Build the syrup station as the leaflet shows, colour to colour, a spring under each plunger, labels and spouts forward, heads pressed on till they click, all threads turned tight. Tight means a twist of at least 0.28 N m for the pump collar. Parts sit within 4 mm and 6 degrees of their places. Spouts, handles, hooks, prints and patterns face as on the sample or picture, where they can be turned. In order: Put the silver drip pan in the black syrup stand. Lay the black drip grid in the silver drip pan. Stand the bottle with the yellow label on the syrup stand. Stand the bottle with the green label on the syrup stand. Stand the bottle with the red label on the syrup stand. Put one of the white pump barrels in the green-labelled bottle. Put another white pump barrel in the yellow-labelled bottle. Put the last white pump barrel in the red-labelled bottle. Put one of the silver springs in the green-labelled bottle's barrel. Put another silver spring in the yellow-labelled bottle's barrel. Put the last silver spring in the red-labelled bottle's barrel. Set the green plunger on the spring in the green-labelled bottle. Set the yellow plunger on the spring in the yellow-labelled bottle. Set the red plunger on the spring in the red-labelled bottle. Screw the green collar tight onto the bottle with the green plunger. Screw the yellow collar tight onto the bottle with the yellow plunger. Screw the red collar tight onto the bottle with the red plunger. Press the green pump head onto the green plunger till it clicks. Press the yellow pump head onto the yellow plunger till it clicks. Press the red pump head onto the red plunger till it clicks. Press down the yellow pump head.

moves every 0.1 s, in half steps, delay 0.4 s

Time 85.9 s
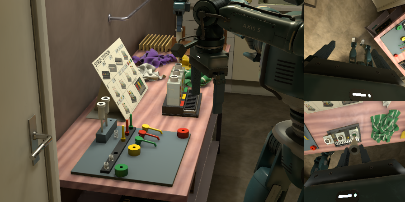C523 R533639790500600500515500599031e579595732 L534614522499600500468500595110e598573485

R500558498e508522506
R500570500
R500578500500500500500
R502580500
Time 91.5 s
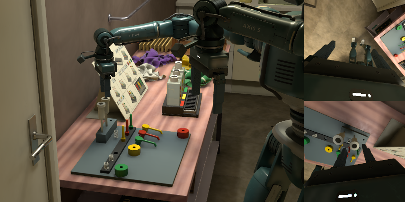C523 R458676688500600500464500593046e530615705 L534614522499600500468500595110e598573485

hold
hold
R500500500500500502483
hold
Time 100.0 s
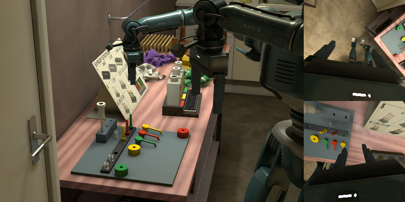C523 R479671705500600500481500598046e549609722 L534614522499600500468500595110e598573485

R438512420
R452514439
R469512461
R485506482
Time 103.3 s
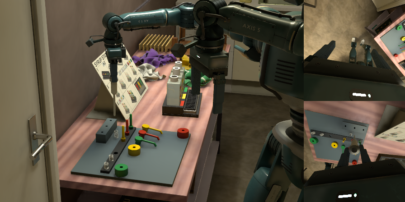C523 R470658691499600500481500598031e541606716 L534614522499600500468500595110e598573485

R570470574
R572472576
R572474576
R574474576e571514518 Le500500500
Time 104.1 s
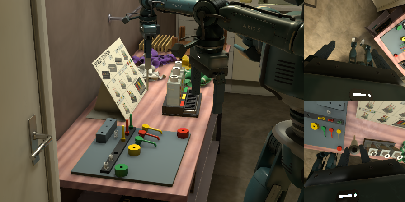C523 R502646724500600499481500598031e574608732 L534614522499600500468500595110e598573485

R568482570e562462500
R552490554e548466497
R533498535e530472497
R515502518e518480497
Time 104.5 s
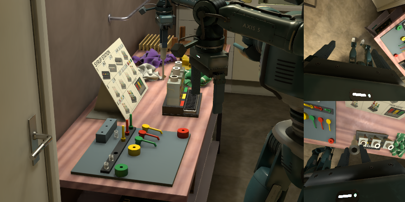C523 R518641740500600499481501598031e589606734 L534614522499600500468500595110e598572485

R504500506e508494498
hold
hold
R500508500
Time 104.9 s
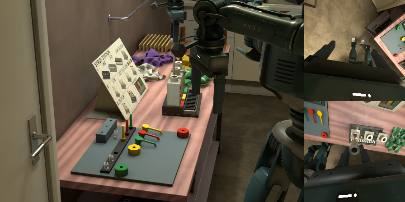C523 R526640749500600499481501598031e597600733 L534614522499600500468500595110e598573485

R500516500
R500530500
R500542500
R500558500
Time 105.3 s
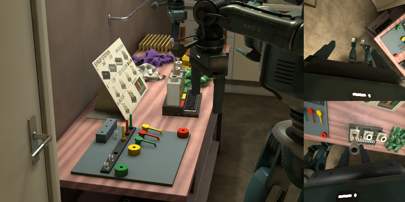C523 R526640749500600499481501598031e597600733 L534614522499600500468500595110e598572485

R500572500
R500578500e506514500
R500578500
R500574498
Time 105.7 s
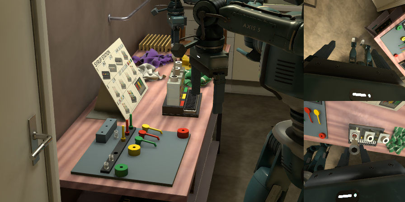C523 R526649749500600499481501598031e598601733 L534614522499600500468500595110e598572485

R500570498
R500560500
R500550500
R500536500
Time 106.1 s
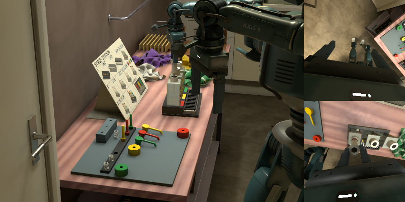C523 R526666749500600499481501598031e598603733 L534614522499600500468500595110e598572485

R500522500e500508500
R500510500
hold
R500502500
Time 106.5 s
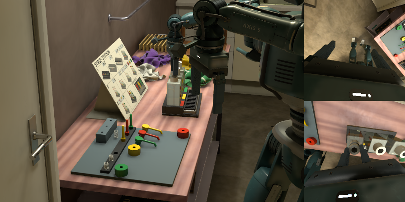C523 R526678748500600499481501598031e596603734 L534614522499600500468500595110e598572485

hold
R500502500500500500511
hold
hold
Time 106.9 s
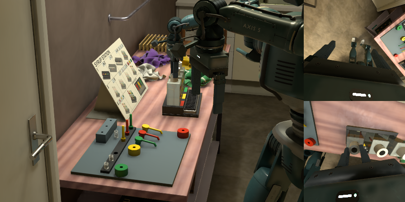C523 R526679748500600499481501598031e596604734 L534614522499600500468500595110e598573485

hold
hold
hold
R500482500
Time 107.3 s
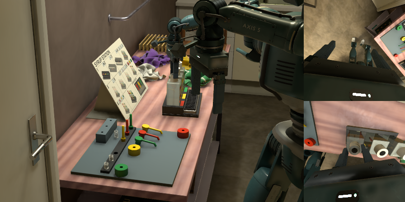C523 R526679748500600499481501598042e596604734 L534614522499600500468500595110e598573485

R498464496500500500484
R485458482500502500500
R467464463500504500500
R450482442500504500500
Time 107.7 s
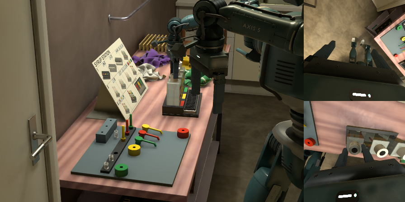C523 R526678748500600499481501598042e596604734 L534614522499600500468500595110e598573485

R438502430500504500500
R434516424500506500500e436512500
R432522422500506500500e432518498
R434526422500506500500
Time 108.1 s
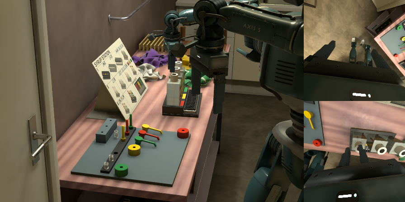C523 R520670741500600499483501599026e593603734 L534614522499600500468500595110e598573485

R434528424
R436530426500504500500
R436532426500506502500
R438534426500506502500
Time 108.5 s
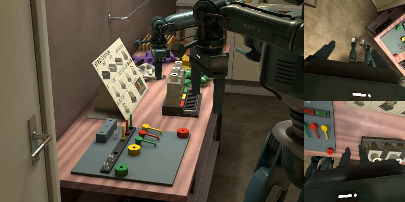C523 R505675724500600500488500599026e577606733 L534613522499600500468500595110e598572485

R438536426500506500500
R438540428500504500500
R438542428500504500500
R440546430500506500500
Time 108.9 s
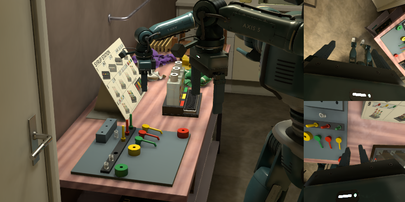C523 R491682708500600500492500600026e560608728 L534614522499600500468500595110e598572485

R442550432500506502500
R448558438500504502500
R456562449500504502500e444526442
R473554467500504500500
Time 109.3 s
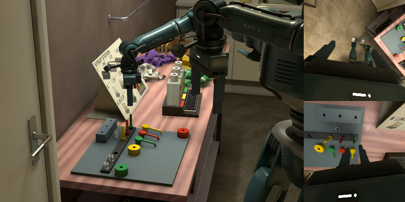C523 R477691693501600500496500600026e543613718 L534614522499600500468500595110e598572485

R486538484
R496522496
hold
hold
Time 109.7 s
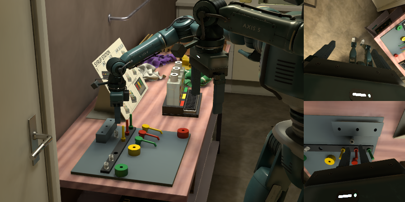C523 R468703682501600500499500600026e531618706 L534614522499600500468500595110e598572485

hold
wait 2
R500512500
R502524500
R502530500
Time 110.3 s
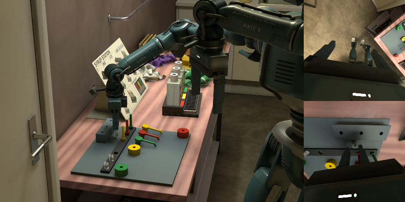C523 R467706681500600500499500600026e531620705 L534614522499600500468500595110e598572485

R500528500
R500516500
hold
hold
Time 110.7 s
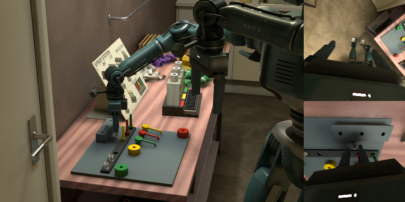C523 R468710681500600500499500600026e530622704 L534614522499600500468500595110e598572485

R500500500500500500486
hold
hold
hold
